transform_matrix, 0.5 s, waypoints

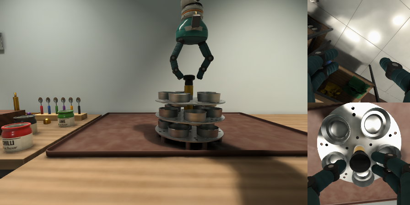R 373 -440 193, 0 1 -100, 77 64 1, 39, tips 0 -29 146, 12 28 147, -12 28 147. L 456 357 176, 0 0 -100, 24 97 0, 66, tips 0 42 145, 12 -41 147, -12 -40 147. Base. Head -46 7. Camera 158 -66 158, 69 -71 -12, -72 -70 0
right matrix: -0.641 0.767 0.002 0.373 0.767 0.641 0.014 -0.440 0.010 0.011 -1.000 0.193; gripper: 0.039; thumb: 0.000 -0.029 0.146; index: 0.012 0.028 0.147; middle: -0.012 0.028 0.147
left matrix: -0.971 0.238 -0.003 0.456 0.238 0.971 -0.003 0.357 0.002 -0.004 -1.000 0.176; gripper: 0.066; thumb: 0.000 0.042 0.145; index: 0.012 -0.041 0.147; middle: -0.012 -0.040 0.147
base: 0.000 0.000 0.000
head: -0.801 0.120

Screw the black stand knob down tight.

right matrix: -1.000 0.029 0.008 0.374 0.029 1.000 0.009 -0.439 -0.007 0.009 -1.000 0.192; gripper: 0.040; index: 0.012 0.027 0.147
left gripper: 0.067; thumb: 0.000 0.043 0.145; index: 0.012 -0.040 0.146; middle: -0.012 -0.041 0.147
head: -0.798 0.120
